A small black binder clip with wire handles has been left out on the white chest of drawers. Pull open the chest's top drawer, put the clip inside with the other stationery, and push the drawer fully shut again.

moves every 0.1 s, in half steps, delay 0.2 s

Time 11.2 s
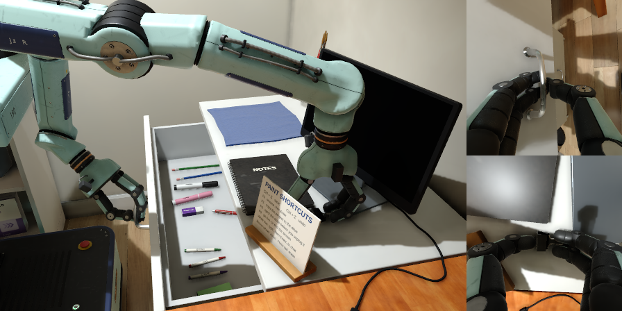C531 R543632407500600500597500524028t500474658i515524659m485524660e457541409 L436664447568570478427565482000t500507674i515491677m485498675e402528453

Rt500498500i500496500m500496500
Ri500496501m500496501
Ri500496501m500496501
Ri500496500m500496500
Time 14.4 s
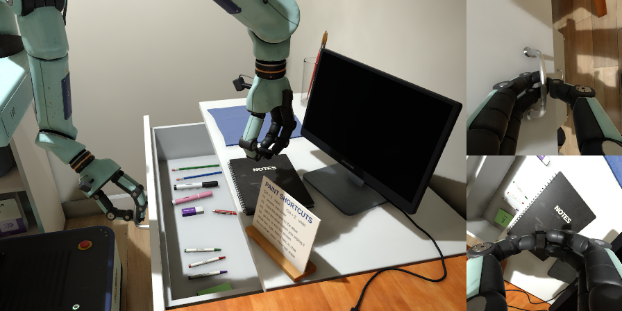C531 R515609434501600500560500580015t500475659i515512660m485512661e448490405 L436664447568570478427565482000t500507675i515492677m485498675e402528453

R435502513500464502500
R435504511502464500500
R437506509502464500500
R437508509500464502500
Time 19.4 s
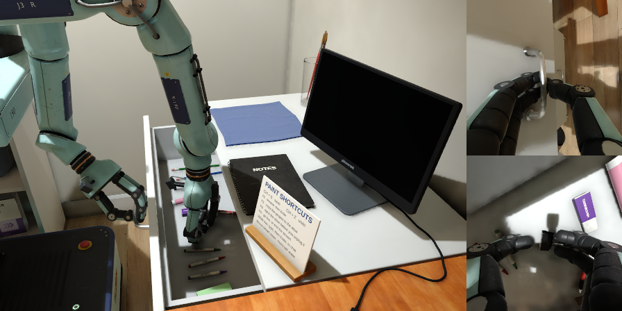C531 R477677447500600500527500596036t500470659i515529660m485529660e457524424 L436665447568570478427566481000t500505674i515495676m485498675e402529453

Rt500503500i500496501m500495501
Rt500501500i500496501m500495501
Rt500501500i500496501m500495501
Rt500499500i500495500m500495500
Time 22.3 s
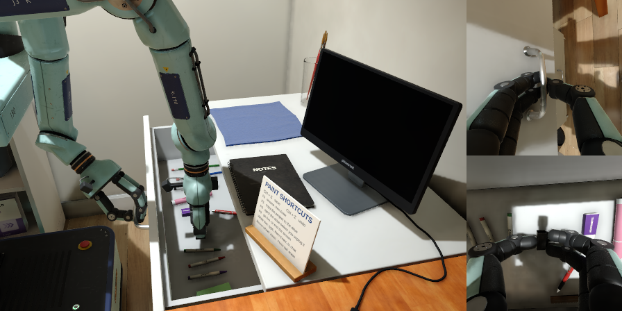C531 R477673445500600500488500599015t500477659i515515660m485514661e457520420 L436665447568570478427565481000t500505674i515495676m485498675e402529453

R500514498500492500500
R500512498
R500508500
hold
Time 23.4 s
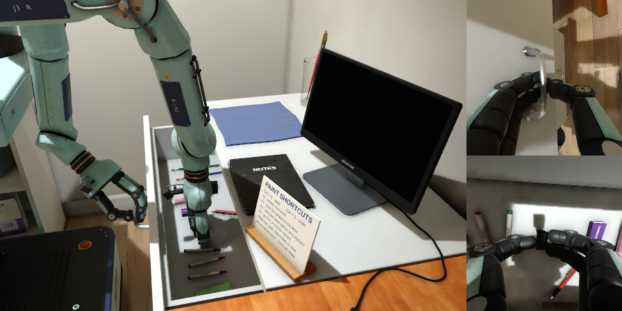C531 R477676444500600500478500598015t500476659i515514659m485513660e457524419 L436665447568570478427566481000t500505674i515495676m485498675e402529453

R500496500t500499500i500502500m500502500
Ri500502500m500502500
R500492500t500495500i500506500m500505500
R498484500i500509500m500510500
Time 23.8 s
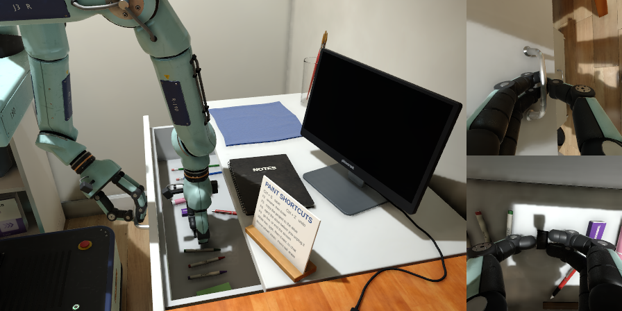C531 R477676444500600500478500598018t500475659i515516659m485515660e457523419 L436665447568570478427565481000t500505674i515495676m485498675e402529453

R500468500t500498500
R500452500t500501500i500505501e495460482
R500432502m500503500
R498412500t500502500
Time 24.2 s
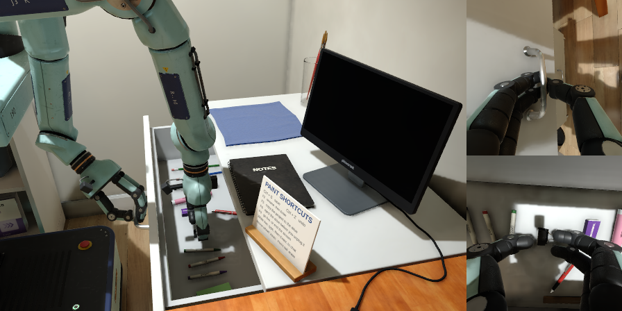C531 R477671444500600500478500598031t500471659i515524659m485524660e457520419 L436665447568570478427565481000t500505674i515495676m485498675e402529453

R500400500
R498394500
R498392500
R500392500
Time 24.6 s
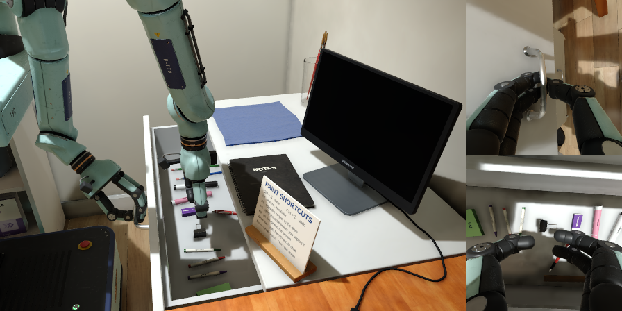C531 R477652444501600500478500598030t500473659i515525660m485526660e454504414 L436665447568570478427565481000t500505674i515495676m485498675e402529453

R501394492
R499396480
R499404464
R500414448
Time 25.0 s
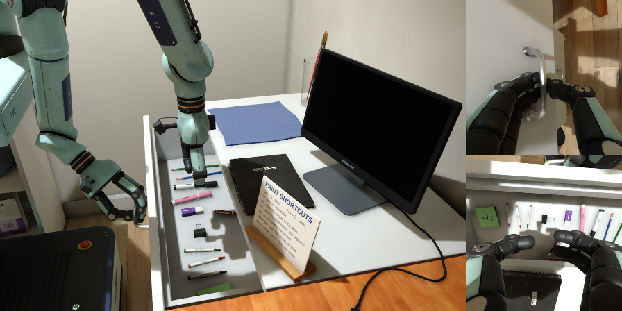C531 R477628443501600500478500598030t500473659i515525660m485526660e446486407 L436665447568570478427565481000t500505674i515495676m485498675e402529453

R500428442
R500446444
R499466456
R500480470
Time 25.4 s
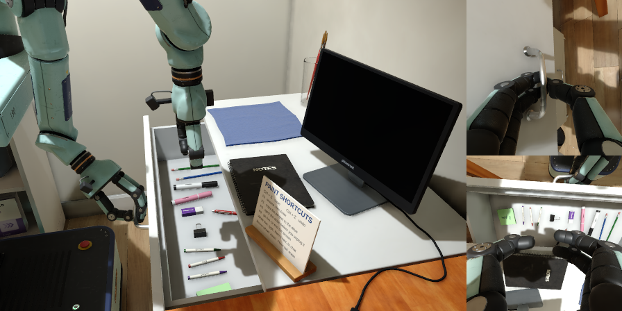C531 R477611432501600500478500598030t500473659i515525660m485526660e436473396 L436665447568570478427566481000t500505674i515495676m485498675e402529453

R499490484
hold
hold
R500500500
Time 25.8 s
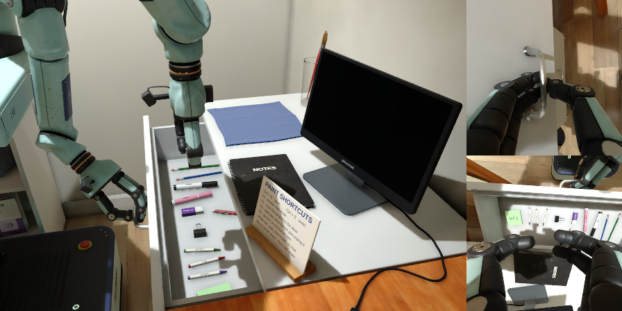C531 R477607426500600500478500598030t500473659i515525660m485526660e432470390 L436665447568570478427565481000t500505674i515495676m485498675e402529453

hold
L498494500
L504494502
L512496503i500522487
L524494506
L537494509i500516491
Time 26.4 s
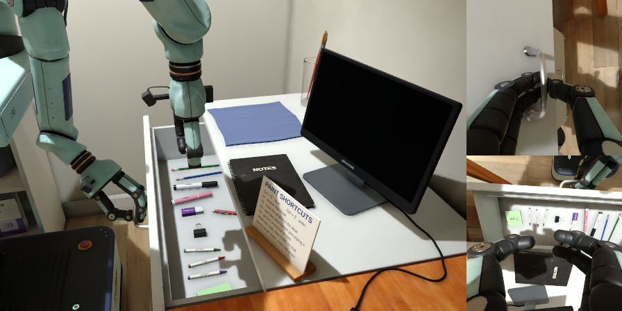C531 R477607426500600500478500598030t500473659i515525660m485526660e432470390 L437665447568570478427565482000t500505674i515496675m485498675e402529453

L551494512i500516492
L561494514
L569494515
L581494518
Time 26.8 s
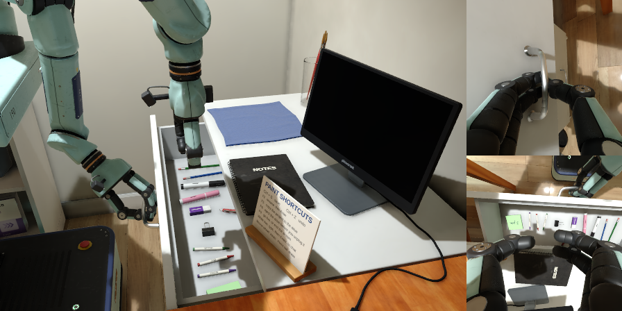C531 R477607426500600500478500598030t500473659i515525660m485526660e432470390 L444665449568570478427566482000t500505674i515497675m485498675e405528456

L589494519e529490536
L593492521e529492538
L591492521e526496534
L583492518e525496536
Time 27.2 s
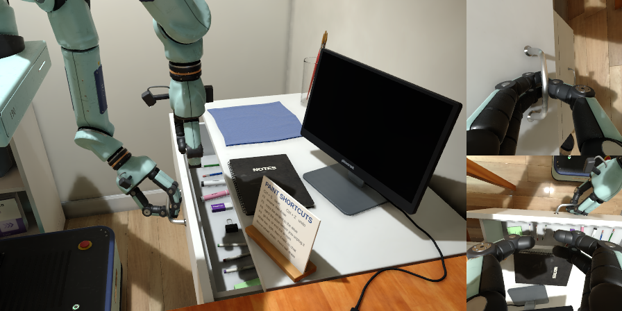C531 R477607426500600500478500598030t500473659i515525660m485526660e432470390 L461665453568570478427566482000t500505674i515497675m485498675e411528463

L573494515e522498532
L561492514m500517491
L549492512
L537494509
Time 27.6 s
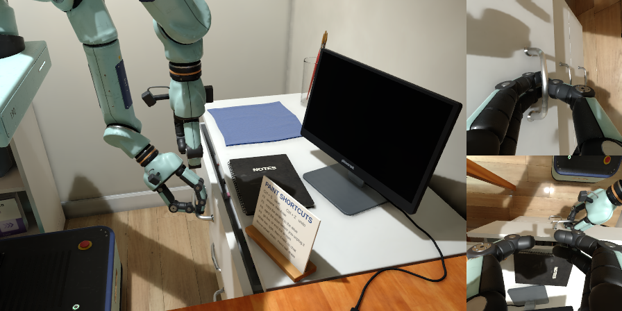C531 R477607426500600500478500598030t500473659i515525660m485526660e432470390 L477665457568570478427566482000t500505674i515497675m485498675e416528470

L530494506
L524494506
L522494506
L518494503
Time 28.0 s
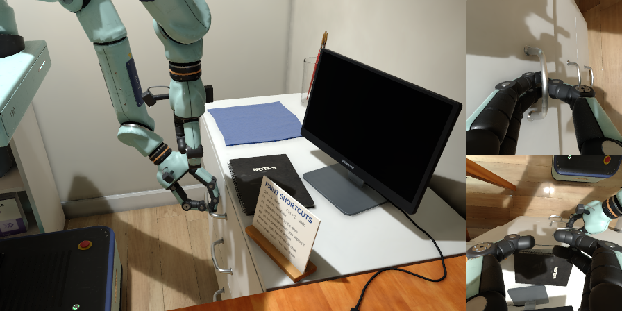C531 R477607426500600500478500598030t500473659i515525660m485526660e432470390 L484665458568570478427566482000t500505674i515497675m485498675e418529474

L512494503
L510492503
hold
L510494501
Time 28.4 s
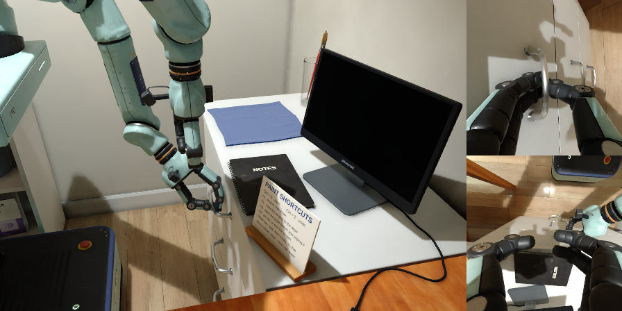C531 R477607426500600500478500598030t500473659i515525660m485526660e432470390 L487665459568570478427565482000t500506674i515498675m485499675e419530475

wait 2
L508494501t500479487i500512493m500512493
L506494500t500497496i500496499m500496499
L504494500t500519502i500478503m500477503
L502494500t500523502m500476503
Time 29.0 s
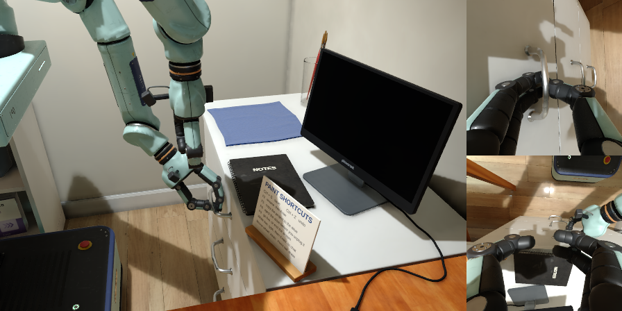C531 R477607426500600500478500598030t500473659i515525660m485526660e432470390 L487665459568570478427566482000t500506674i515498675m485499675e419530475

L500494500t500524503i500476503m500472505
L504494500i500481501m500466505
L506496500i500482501m500463505
L508494503i500483501m500462504
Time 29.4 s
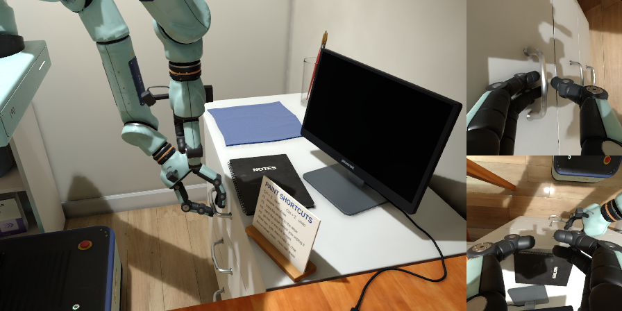C531 R477607426500600500478500598030t500473659i515525660m485526660e432470390 L485665459568570478427565482019t500527676i515481677m485491673e419529475

L508488505i500486501m500463503
L508482507i500489501m500464503
L501474510m500465502
L491468515i500496501m500467502
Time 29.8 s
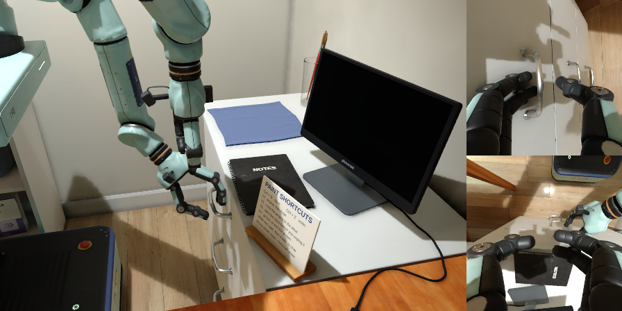C531 R477607426500600500478500598030t500473659i515525660m485526660e432470390 L483665458568570478427566482039t500533676i515466677m485477676e418529474

L477458518i500503500m500469501
L462450519i500507500m500476501e494440502
L453446519i500508500m500485501
L447448518m500500501
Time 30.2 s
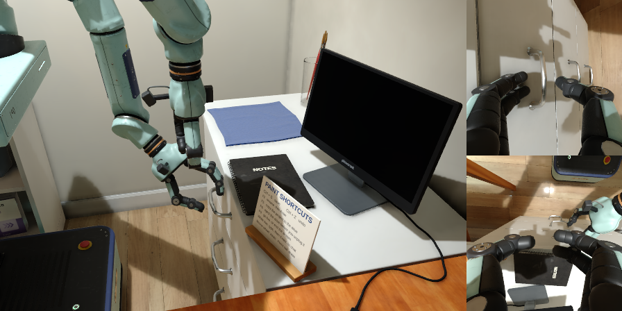C531 R477607426500600500478500598030t500473659i515525660m485526660e432470390 L480658460569569478427566482052t500533676i515460678m485456678e418522474

L453456517m500519500
R500498502 L461464513m500524500
L471476508m500520499
L482486505
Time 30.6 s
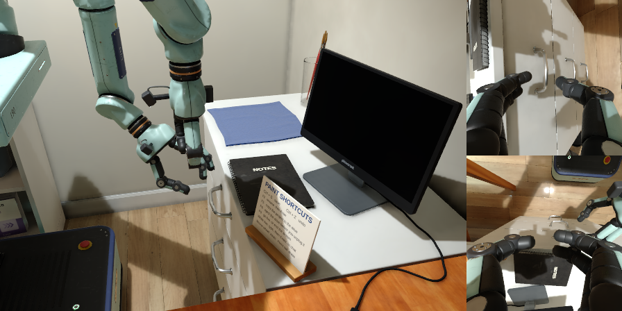C531 R477607426500600500478500598030t500473659i515525660m485526660e432470390 L470647464568570478427566482053t500533676i515468678m485448679e416510475

R500500500 L492494503
L496498502
hold
R500500500
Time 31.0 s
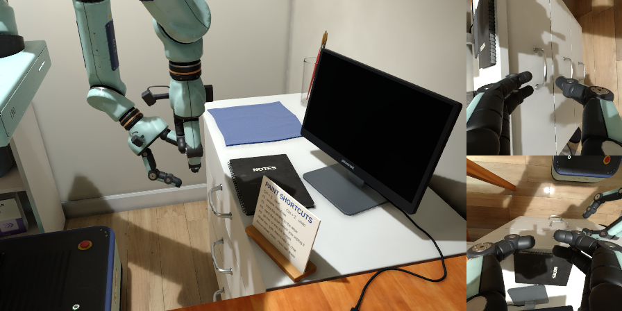C531 R477607427500600500478500598030t500473659i515525660m485526660e432470391 L466643465568570478427566482043t500533676i515468678m485468678e415506475

hold
hold
hold
hold
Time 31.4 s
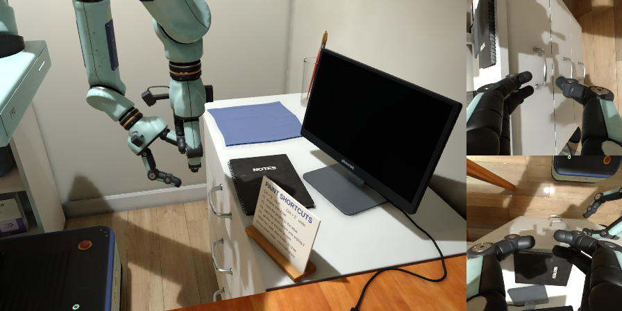C531 R477607426500600500478500598030t500473659i515525660m485526660e432470391 L466643465568570478427565482043t500533676i515468678m485468678e415506475

hold
hold
hold
hold
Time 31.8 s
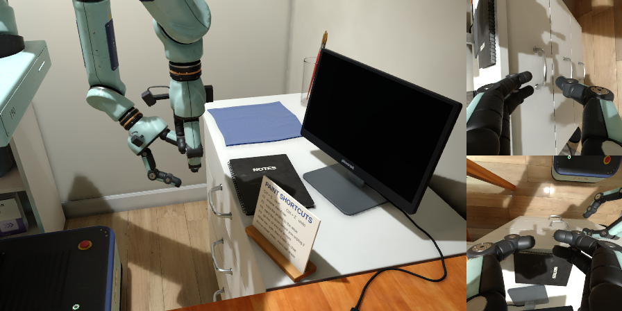C531 R477607426500600500478500598030t500473659i515525660m485526660e432470391 L466643465568570478427565482043t500533676i515468678m485468678e415506475

done
